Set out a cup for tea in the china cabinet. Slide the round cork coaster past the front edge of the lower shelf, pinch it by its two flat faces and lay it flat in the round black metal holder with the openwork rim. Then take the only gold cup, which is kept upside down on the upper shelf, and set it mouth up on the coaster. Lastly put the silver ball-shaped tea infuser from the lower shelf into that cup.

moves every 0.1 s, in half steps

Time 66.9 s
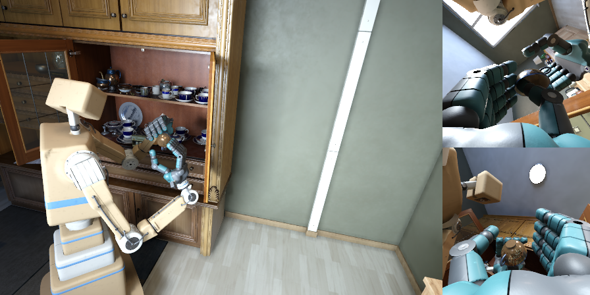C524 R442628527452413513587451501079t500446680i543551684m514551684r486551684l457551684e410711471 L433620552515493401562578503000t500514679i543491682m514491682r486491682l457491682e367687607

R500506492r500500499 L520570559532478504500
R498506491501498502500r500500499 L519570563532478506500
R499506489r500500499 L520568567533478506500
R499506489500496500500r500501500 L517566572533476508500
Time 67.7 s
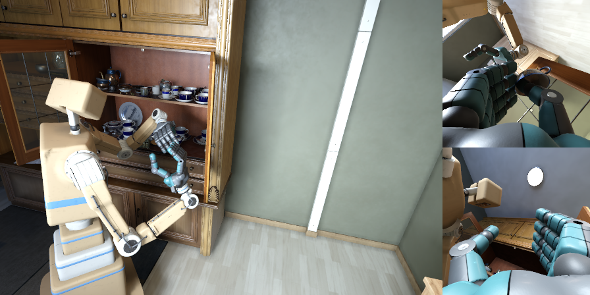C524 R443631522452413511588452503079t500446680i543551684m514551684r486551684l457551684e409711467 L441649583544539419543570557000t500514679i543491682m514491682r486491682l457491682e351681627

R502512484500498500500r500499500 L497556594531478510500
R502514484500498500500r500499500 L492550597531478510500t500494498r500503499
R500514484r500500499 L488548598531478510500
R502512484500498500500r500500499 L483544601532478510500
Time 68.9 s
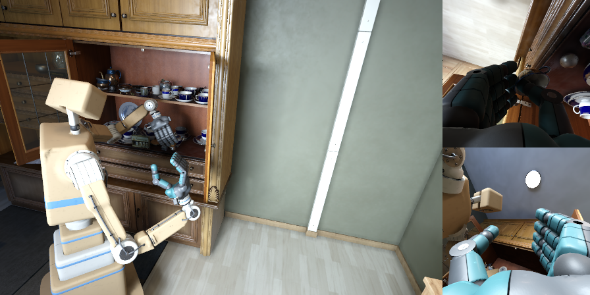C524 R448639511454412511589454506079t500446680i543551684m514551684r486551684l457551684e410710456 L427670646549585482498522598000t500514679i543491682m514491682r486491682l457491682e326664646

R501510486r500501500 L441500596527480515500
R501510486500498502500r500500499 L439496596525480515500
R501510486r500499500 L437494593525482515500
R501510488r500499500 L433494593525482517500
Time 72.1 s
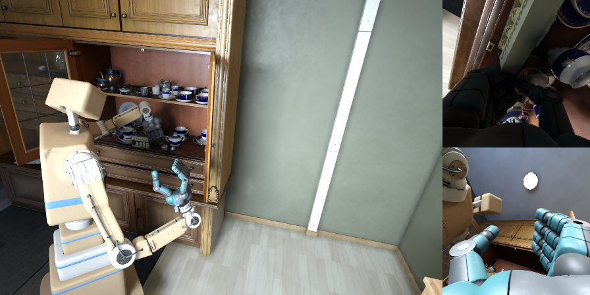C524 R450643504456411511590456507079t500446680i543551683m514551683r486551683l457551683e410710449 L394685694521593532464477591000t500514679i543491682m514491682r486491682l457491682e306660648

Rr500501500
Rr500501500 Lr500505498
Rr500501500
Rr500500499
Rr500499500
Rr500499500
Rr500500499
Rr500500499 L492502500
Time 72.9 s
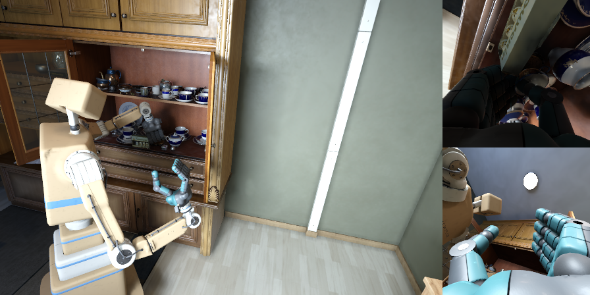C524 R450643504456411511590456507079t500446680i543551684m514551684r486551684l457551684e410710449 L394686694521593532465477591000t500514679i543491682m514491682r486491682l457491682e306660648

Rr500501500
Rr500501500
Rr500501500
Rr500500499 L495504503
Rr500500499
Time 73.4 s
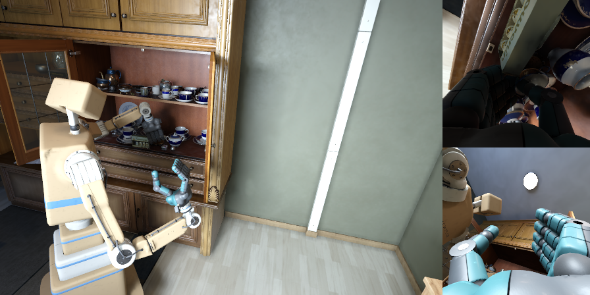C524 R450643504456411511590456507079t500446680i543551684m514551684r486551684l457551684e410710449 L394686694521593532465477591000t500514679i543491682m514491682r486491682l457491682e306660648

Rr500500499 L493506502t500495498r500504498
Rr500501500 Lt500498499i500501500m500501500r500502499l500501500
Rr500501500 Lt500501500i500499500m500499500r500499500l500499500
Rr500501500 Lt500501500
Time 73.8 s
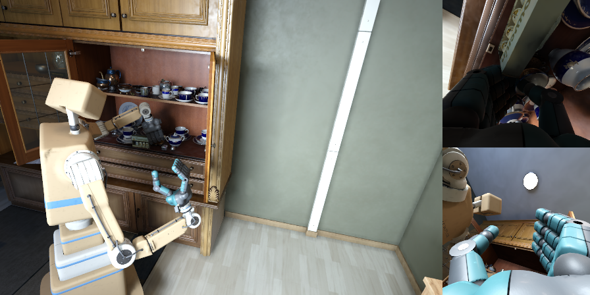C524 R450643504456411511590456507079t500446680i543551684m514551684r486551684l457551684e410710449 L394687694521593532464477591000t500515679i543491682m514491682r486491682l457491682e306661648

Rr500501500 Lt500502500i500498500m500498500r500498500l500498500
Rr500499500 Lt500502500i500497500m500497500r500497500l500497500
Rr500499500 Lt500505500i500494500m500494500r500494500l500494500
Rr500499500 Lt500509501i500492501m500491501r500492501l500492501
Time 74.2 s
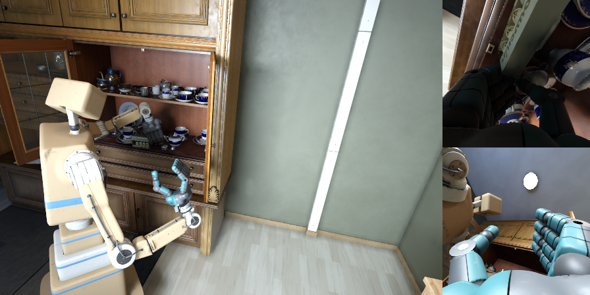C524 R450643504456411511590456507079t500446680i543551684m514551684r486551684l457551684e410710449 L394687694521593532465477591003t500517679i543488682m514488682r486488682l457488682e306661648

Rr500500499 Lt500507501i500493501r500493501l500493501
Rr500500499 Lt500504501i500495501r500495501l500495501
Rr500500499
Rr500501500
Rr500501500 Li500499500m500499500r500499500l500499500
Rr500501500
Rr500501500
Rr500500499 L492492498
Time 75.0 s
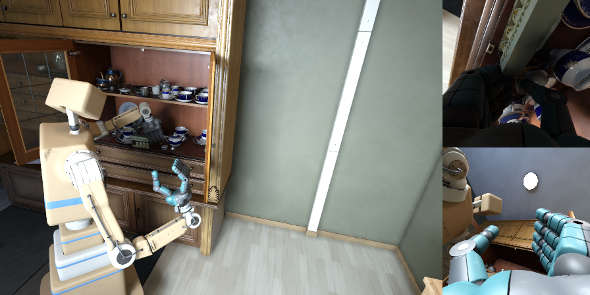C524 R450643504456411511590456507079t500446680i543551684m514551684r486551684l457551684e410710449 L394687694521593532465477591017t500523680i543480683m514480683r486480683l457480683e306661648

Rr500499500 L489478493
Rr500499500 L487470493
Rr500500499 L485468492
Rr500500499 L493470488503488495500
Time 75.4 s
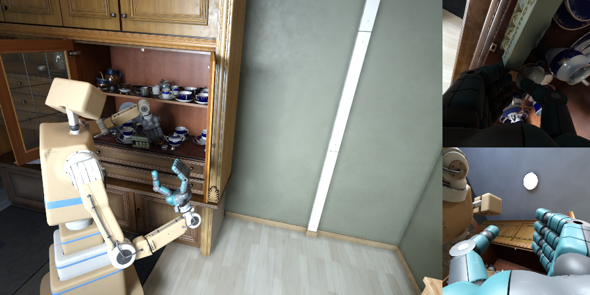C524 R450643504456411511590456507079t500446680i543551684m514551684r486551684l457551684e410710449 L393682692521592532465477591017t500523680i543480683m514480683r486480683l457480683e304657649

Rr500500499 L504470483509474488500
Rr500501500 L518476478515460481500
Rr500501500 L529482474521450472500t500502500i500498500m500498500r500498500l500498500
Rr500501500 L534490473521444464500t500503500i500497500m500497500r500497500l500497500
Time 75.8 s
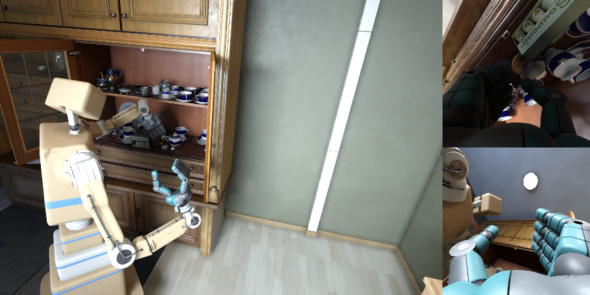C524 R450643504456411511590456507079t500446680i543551683m514551683r486551683l457551683e410710449 L396675688521587544443475578017t500523680i543480683m514480683r486480683l457480683e309662648

Rr500501500 L533496475519444459500t500502500i500499500m500499500r500499500l500499500
Rr500499500 L532500479515446458500t500505500i500496500m500496500r500496500l500496500
Rr500499500 L531500483513448456500t500502500i500499500m500499500r500499500l500499500
Rr500499500 L530502487511448455500t500506500i500494500m500494500r500494500l500494500
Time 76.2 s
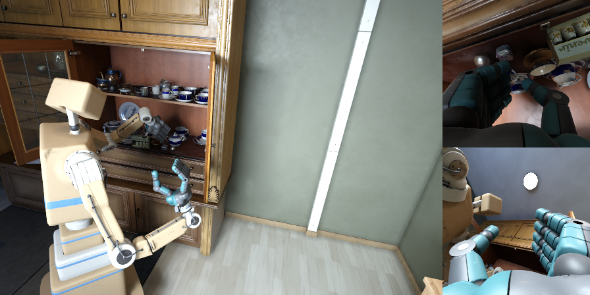C524 R450643504456411511590456507079t500446680i543551684m514551684r486551684l457551684e410710449 L405674682523574563412489545023t500526680i543477684m514477684r486477684l457477684e323678638

R496500501r500500499 L528502488511446457500t500502500i500499500m500499500r500499500l500499500
Rr500500499 L530504489508444459500t500506500i500494500m500494500r500494500l500494500
Rr500500499 L533508490508444459500t500501500i500499500m500499500r500499500l500499500
Rr500501500 L537514491510442461500t500506500i500494500m500494500r500494500l500494500
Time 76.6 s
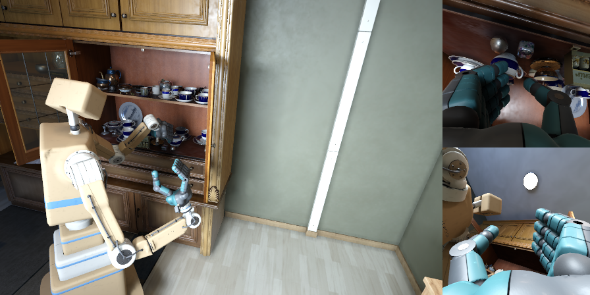C524 R450643504456411511590456507079t500446680i543551683m514551683r486551683l457551683e410710449 L412673680516563576402517507032t500530681i543473684m514473684r486473684l457473684e341691622

Rr500501500 L542518488513442464500t500501500i500499500m500499500r500499500l500499500
Rr500501500 L545524478517442467500t500507500i500494500m500494500r500494500l500494500
Rr500501500 L545530470522444470500t500507500i500494500m500494500r500494500l500494500
Rr500500499 L539528469524454477500
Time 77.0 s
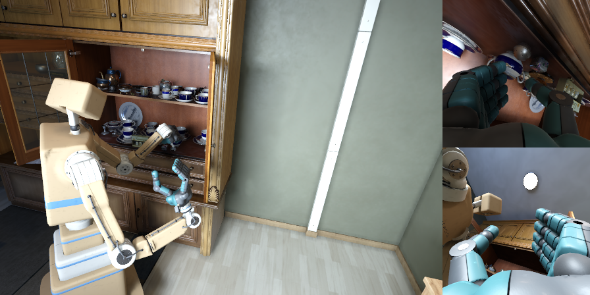C524 R450643504456411511590456507079t500446680i543551684m514551684r486551684l457551684e410710449 L422678675493552585419547465042t500535681i543467684m514467684r486467684l457467684e361695601

Rr500499500 L532524473522468485500
Rr500499500 L516516485514484493500
Rr500500499
Rr500500499
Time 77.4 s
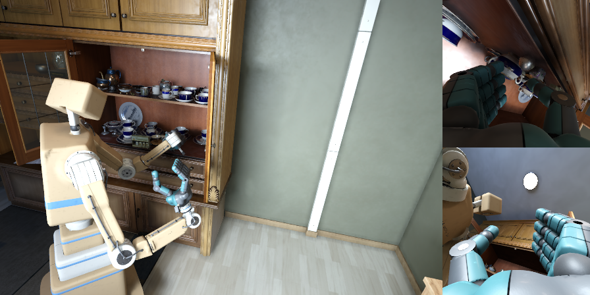C524 R450643504456411511590456507079t500446680i543551684m514551684r486551684l457551684e410710449 L427681671483543589428556459049t500539681i543464684m514464684r486464684l457464684e367695592

Rr500500499 L495502503
Rr500501500 L498504501t500499500i500501500m500501500r500501500l500501500
Rr500501500 L496518509
Rr500501500 L495536521t500498500i500502500m500502500r500502500l500502500
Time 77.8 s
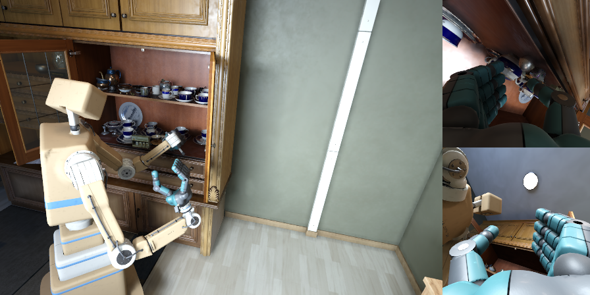C524 R450643504456411511590456507079t500446680i543551683m514551683r486551683l457551684e410710449 L427681671484543589428556459049t500539681i543464684m514464684r486464684l457464684e367695592

Rr500501500 L492542525t500497499
Rr500499500 L494538517t500498500
Rr500499500 L496532507t500498500i500501500m500501500r500501500l500501500
Rr500499500 L497530503t500495499i500502499m500502499r500502499l500502499
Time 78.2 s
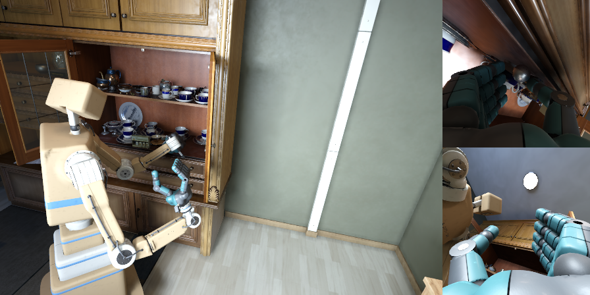C524 R450643504456411511590456507079t500446680i543551684m514551684r486551684l457551684e410710449 L426690675483544588428556459045t500537680i543466684m514466684r486466684l457466684e364697593

Rr500500499 L498520501t500499500i500501500m500501500r500501500l500501500
Rr500500499 L496510501t500497500i500502500m500502500r500502500l500502500
Rr500500499 Lt500499500i500500501m500500501r500500501l500500501
Rr500501500 Lt500497500i500501500m500501500r500501500l500501500
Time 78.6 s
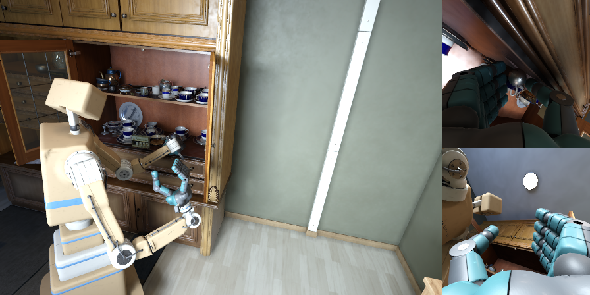C524 R450643504456411511590456507079t500446680i543551683m514551683r486551683l457551683e410710449 L426692675484544588428556459041t500534680i543467684m514467684r486467684l457467684e363697592

Rr500501500 Lt500494498i500503499m500503499r500503499l500503499
Rr500501500 Lt500493498i500504499m500504499r500504499l500504499
Rr500501500
Rr500500499 Lt500495500i500503500m500503500r500503500l500503500
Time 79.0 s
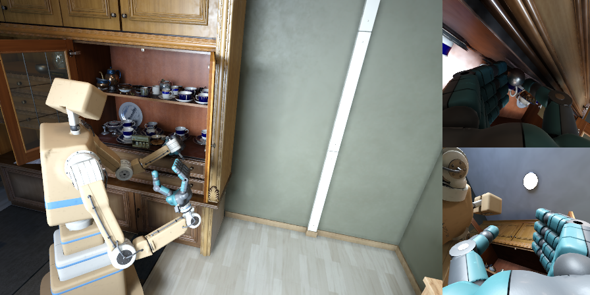C524 R450643504456411511590456507079t500446680i543551684m514551684r486551684l457551684e410710449 L427692675484544588428556459033t500529679i543470683m514470683r486470683l457470683e363697592

Rr500499500 Lt500503502
Rr500499500 Li500507501m500499501r500507501l500507501
Rr500500499 Lt500502501i500503500m500499500r500503500l500503500
Rr500500499 Lt500497500i500499500m500499500r500499500l500499500
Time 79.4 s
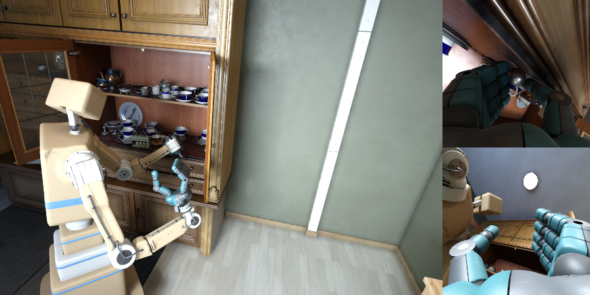C524 R450643504456411511590456507079t500446680i543551684m514551684r486551684l457551684e410710449 L427692675484544589428556459031t500530680i543473684m514473684r486473684l457473684e363697592

Rr500500499 Lt500493498i500500499r500500499l500500499
Rr500501500 Lt500492497m500500499
Rr500501500 Lt500494498
Rr500501500 Lt500494499i500503500m500503500r500503500l500503500
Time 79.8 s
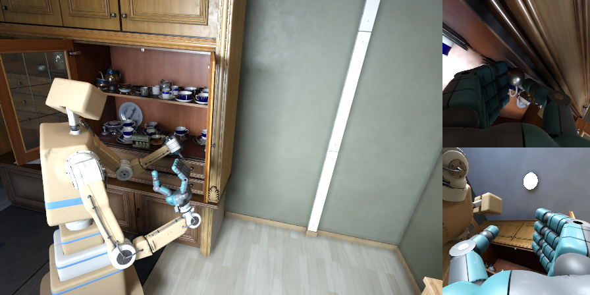C524 R450643504456411511590456507079t500446680i543551684m514551684r486551684l457551684e410710449 L426692675484544588428556459029t500527679i543472683m514472683r486472683l457472683e363698592

Rr500501500 Lt500495499
Rr500499500
Rr500499500 Li500503499m500503499r500503499l500503499
Rr500499500 Lt500495499
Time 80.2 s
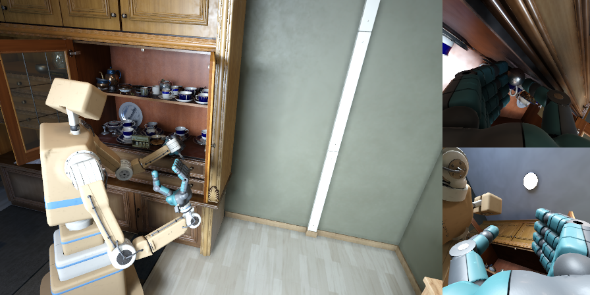C524 R450643504456411511590456507079t500446680i543551684m514551684r486551684l457551684e410710449 L426692675484544588428556459028t500527679i543473684m514473684r486473684l457473684e363697592

Rr500500499
Rr500500499
Rr500500499 L496496501
Rr500501500 L496490501
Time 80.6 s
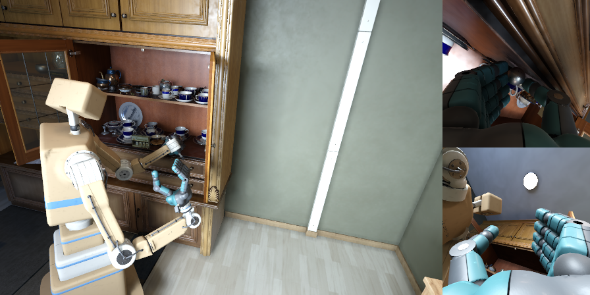C524 R450643504456411511590456507079t500446680i543551683m514551683r486551683l457551683e410710449 L426692675484544588428556459027t500526679i543473683m514473683r486473683l457473683e363697592

Rr500501500 L498476501
Rr500501500 L498464501499500498500t500495499i500502500m500502500r500502500l500502500
Rr500501500 L496456501i500502500m500502500r500502500l500502500
Rr500500499 L496458501500500500500i500502500m500502500r500502500l500502500
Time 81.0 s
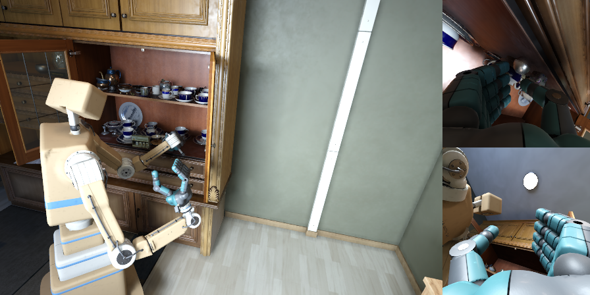C524 R450643504456411511590456507079t500446680i543551684m514551684r486551684l457551684e410710449 L426684675484544588428556459021t500522679i543476683m514476683r486476683l457476683e365695595

Rr500499500 L496472501t500500502i500502501m500502501r500502501l500502501
Rr500499500 L496490501t500499502i500503501m500503501r500503501l500503501
Rr500500499 Li500504501m500504501r500504501l500504501
Rr500500499 Li500505500m500505500r500505500l500505500
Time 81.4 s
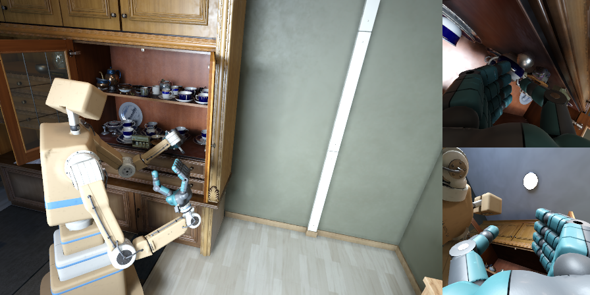C524 R450643504456411511590456507079t500446680i543551684m514551684r486551684l457551684e410710449 L426681675484544588428556459017t500521680i543479684m514479684r486479684l457479684e366694596

Rr500500499 Lt500498499i500501499m500501499r500501499l500501499
Rr500501500 Lt500499500i500502500m500502500r500502500l500502500
R496500499r500501500 L496498499496504501500t500501500i500501500m500501500r500501500l500501500
Rr500501500 L498496501487512503500i500501500m500501500r500501500l500501500
R496500501r500501500 L500492502480524505500t500504500i500497500m500497500r500497500l500497500
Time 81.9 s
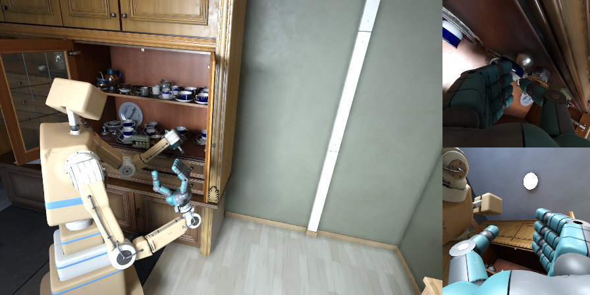C524 R450643503456411511590456507079t500446680i543551684m514551684r486551684l457551684e410710449 L427680675487547587425553460014t500521680i543481683m514481683r486481683l457481683e365694597

Rr500499500 L501490502472536514500
Rr500499500 L504490501468546519500t500505500i500496500m500496500r500496500l500496500
Rr500499500 L506492500469552523500t500505500i500496500m500496500r500496500l500496500
Rr500500499 L509496498471554524500i500496500m500496500r500496500l500496500
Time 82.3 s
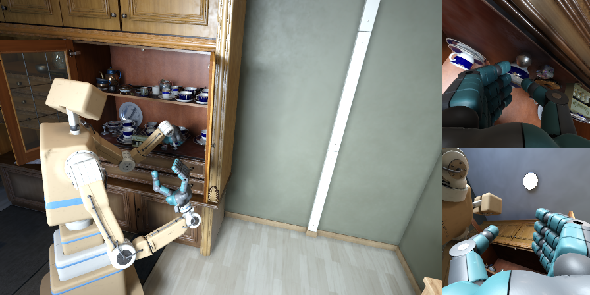C524 R450643504456411511590456507079t500446680i543551684m514551684r486551684l457551684e410710449 L429678674506564577409536478022t500525680i543477684m514477684r486477684l457477684e361691609

Rr500500499 L511500499473556524500t500505500i500495500m500495500r500495500l500495500
Rr500500499 L510506501476558523500t500504500
Rr500501500 L510510502476558523500t500506500i500495500m500495500r500495500l500495500
Rr500501500 L507510504476558523500t500504500i500497500m500497500r500497500l500497500
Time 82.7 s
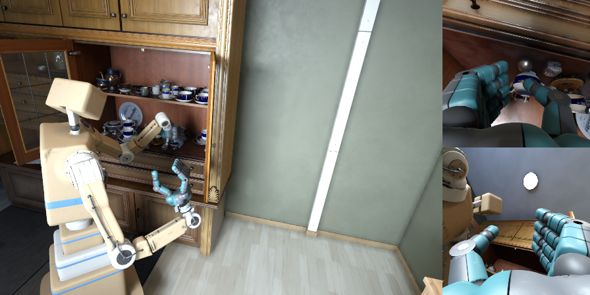C524 R450643504456411511590456507079t500446680i543551683m514551683r486551683l457551683e410710449 L432679673522578558402517514032t500530680i543472684m514472684r486472684l457472684e354683623

Rr500501500 L503508505476558523500t500506500i500495500m500495500r500495500l500495500
Rr500501500 L497510505474558520500t500504500i500497500m500497500r500497500l500497500
R496500501r500500499 L488512507473556518500t500506500i500495500m500495500r500495500l500495500
Rr500499500 L483514508473550516500
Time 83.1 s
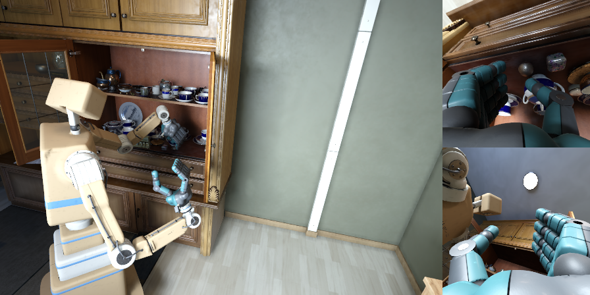C524 R450643504456411511590456507079t500446680i543551684m514551684r486551684l457551684e410710449 L432681673527590533415507552042t500535680i543468684m514468684r486468684l457468684e348673635

Rr500499500 L484512506477540511500
Rr500500499 L487508503483526504500
Rr500500499 L491506504492512500500
Rr500500499
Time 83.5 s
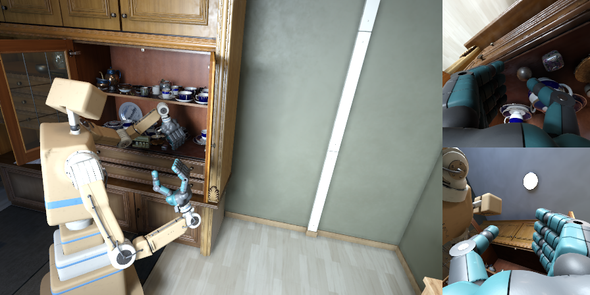C524 R450643504456411511590456507079t500446680i543551684m514551684r486551684l457551684e410710449 L430683674527595516427510567047t500538680i543465684m514465684r486465684l457465684e345668640

Rr500501500
Rr500501500 L496502501
Rr500501500 L495506505500500500500t500499500i500501500m500501500r500501500l500501500
Rr500501500 L491518512
Rr500499500 L487530517
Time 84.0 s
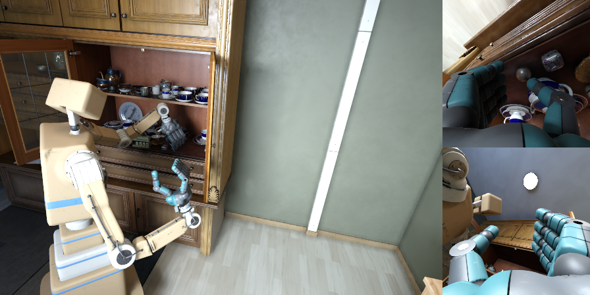C524 R450643503456411511590456507079t500446680i543551684m514551684r486551684l457551684e410710449 L430684675527595515427510568047t500538680i543465684m514465684r486465684l457465684e344668640

Rr500499500 L485534517500498500500t500496499i500502499m500502499r500502499l500502499
Rr500499500 L490530514t500499500i500501500m500501500r500501500l500501500
Rr500500499 L492524508t500496500i500502500m500502500r500502500l500502500
Rr500500499 L495520505t500499500i500499500m500499500r500499500l500499500
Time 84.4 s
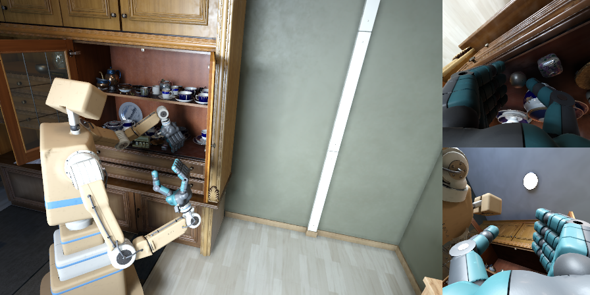C524 R450643504456411511590456507079t500446680i543551684m514551684r486551684l457551684e410710449 L429691677527595516427510567043t500536680i543467683m514467683r486467683l457467683e342671639

Rr500500499 L495518503t500497500i500501500m500501500r500501500l500501500
Rr500501500 L496516501t500501500
Rr500501500 Lt500501500
Rr500501500 Lt500501500
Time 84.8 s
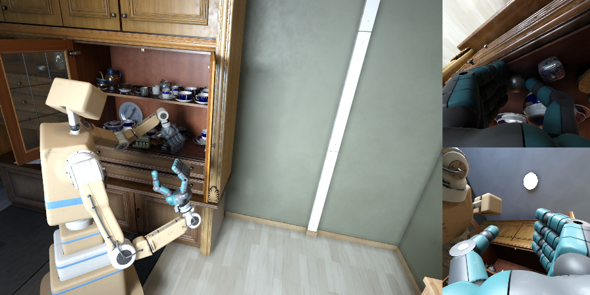C524 R450643504456411511590456507079t500446680i543551684m514551684r486551684l457551684e410710449 L429693677527595516427510567042t500535680i543468683m514468683r486468683l457468683e341672639

Rr500501500 Lt500499500i500501500m500501500r500501500l500501500
Rr500500499 Lt500493500i500507500m500507500r500507500l500507500
Rr500499500 Lt500488500i500512500m500512500r500512500l500512500
Rr500499500 Lt500488500i500512500m500512500r500512500l500512500
Rr500500499 Lt500499500i500499500m500498500r500498500l500499500
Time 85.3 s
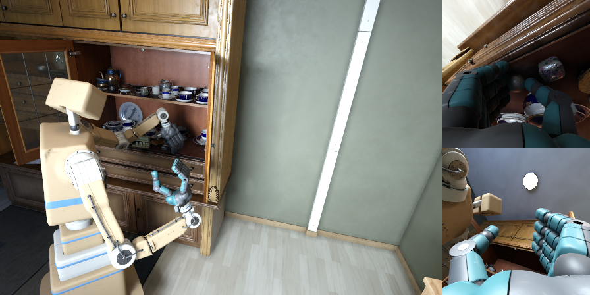C524 R450643503456411511590456507079t500446680i543551684m514551684r486551684l457551684e410710449 L429693677527595516427510567033t500533681i543474684m514474684r486474684l457474684e341672639

Rr500500499 Lt500496498m500498499r500497499l500498499
Rr500500499 Lt500492496i500499498r500498498l500499498
Rr500501500 Lt500493497m500501499r500501499
Rr500501500 Lt500492498i500504499m500505499r500505499l500504499
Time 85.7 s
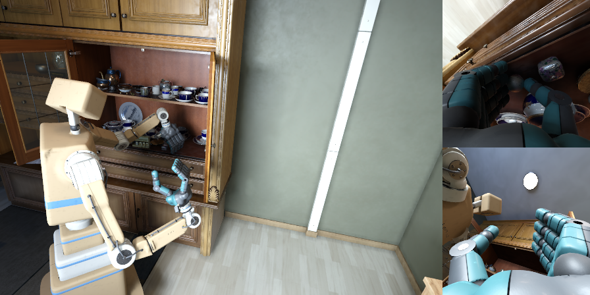C524 R450643504456411511590456507079t500446680i543551683m514551683r486551683l457551683e410710449 L428693677527595516427510567034t500531680i543471684m514471684r486471684l457471684e341672639

Rr500501500
Rr500501500 Lt500494499
Rr500499500
Rr500499500
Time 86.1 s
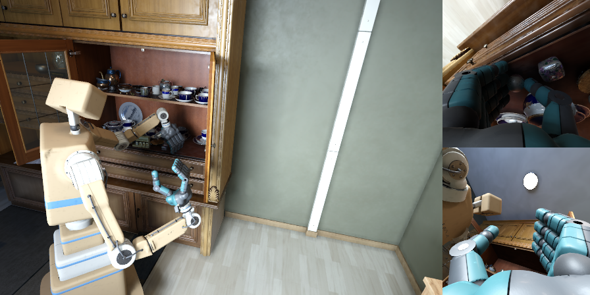C524 R450643503456411511590456507079t500446680i543551684m514551684r486551684l457551684e410710449 L429693677527595516427510567033t500531680i543472683m514472683r486472683l457472683e341672639

Rr500499500
Rr500500499 L496492501
Rr500500499 L496482501
Rr500500499 L498474500
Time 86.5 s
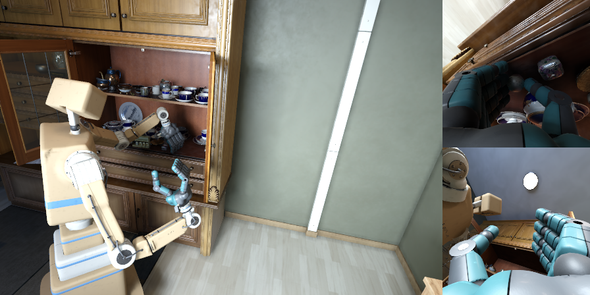C524 R450643504456411511590456507079t500446680i543551684m514551684r486551684l457551684e410710449 L428692677527595516427510567033t500531680i543473683m514473683r486473683l457473683e341671639

Rr500501500 L500472494
Rr500501500 L500472492
Rr500501500 L498474491
Rr500501500 L491472496503494497500
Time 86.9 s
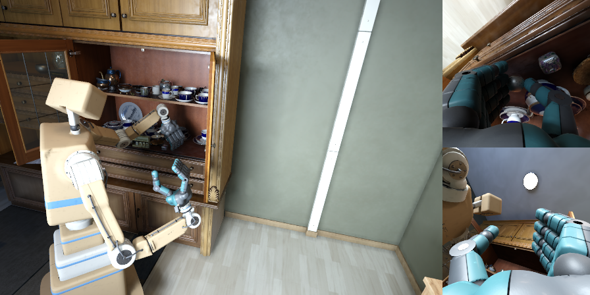C524 R450643503456411511590456507079t500446680i543551684m514551684r486551684l457551684e410710449 L429685675527595516427510567033t500531680i543473683m514473683r486473683l457473683e343668640

Rr500500499 L481468501503486495500
Rr500499500 L462464513502478490500
Rr500499500 L444460527503472488500
Rr500500499 L428464540503468486500
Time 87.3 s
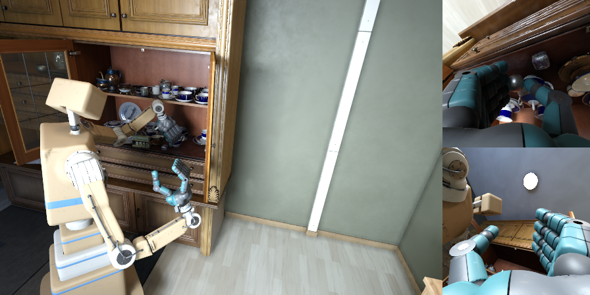C524 R450643503456411511590456507079t500446680i543551684m514551684r486551684l457551684e410710449 L422677678530593523418512556033t500531680i543473683m514473683r486473683l457473683e335666644

Rr500500499 L423468544503468486500
Rr500500499 L421478550505468487500
Rr500501500 L420484554507468487500
Rr500501500 L424498557508470485500
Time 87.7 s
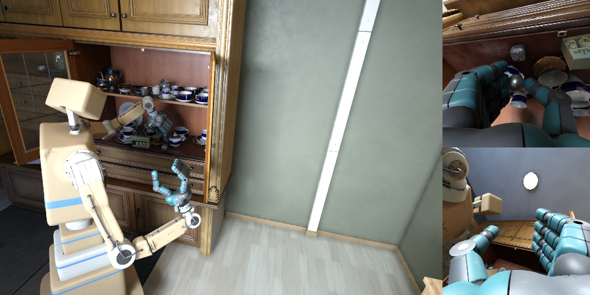C524 R450643503456411511590456507079t500446680i543551683m514551683r486551683l457551683e410710449 L407671688532589534409519536033t500531680i543473683m514473683r486473683l457473683e314658650

Rr500501500 L431510561508472485500
Rr500501500 L443516556507476487500
Rr500499500 L456514545504482491500
Rr500499500 L472508528
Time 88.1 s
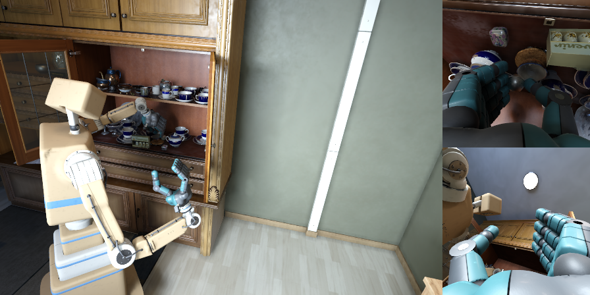C524 R450643504456411511590456507079t500446680i543551684m514551684r486551684l457551684e410709449 L396673698532584543406526521033t500531680i543473683m514473683r486473683l457473683e297651650

Rr500499500
Rr500500499
Rr500500499
Rr500500499 L491504502
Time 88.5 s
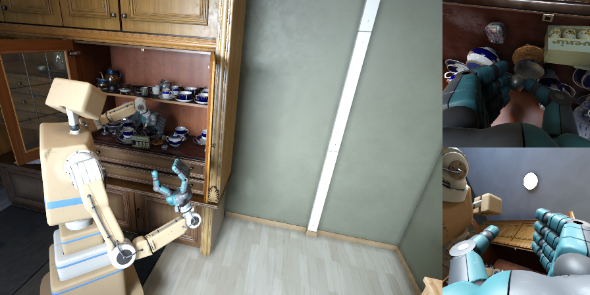C524 R450643504456411511590456507079t500446680i543551683m514551683r486551683l457551683e410709449 L395673700532584543405527519033t500531680i543473683m514473683r486473683l457473683e296650650

Rr500501500 L487512501500498498500
Rr500501500 L481522501
Rr500501500 L481526501
Rr500501500 L483524502
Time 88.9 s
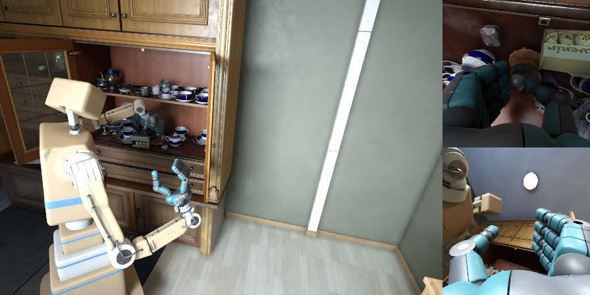C524 R450643504456411511590456507079t500446680i543551684m514551684r486551684l457551684e410709449 L393678700532584544405527518033t500531680i543473683m514473683r486473683l457473683e293651649

Rr500500499 L487520503
Rr500499500 L491516502m500502499r500503499
Rr500499500 L493512502t500497500i500501500m500501500r500501500l500501500
Rr500500499 Lt500501500i500499500m500499500r500499500l500499500
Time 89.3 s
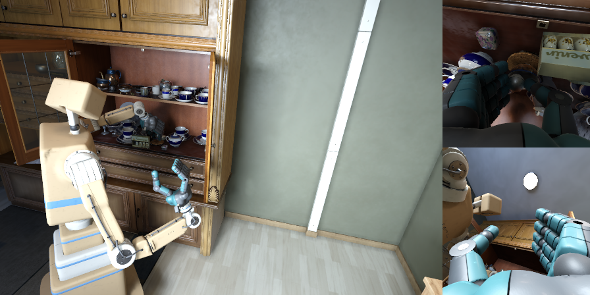C524 R450643503456411511590456507079t500446680i543551684m514551684r486551684l457551684e410709449 L392680700532584544405527518033t500531680i543473683m514473683r486473683l457473683e292652648

Rr500500499 L491502502500500498500t500501500
Rr500500499 L492502500t500502500i500498500m500498500r500498500l500498500
Rr500501500 Lt500502500i500497500m500497500r500497500l500497500
Rr500501500 L493502502t500503500i500496500m500496500r500496500l500496500
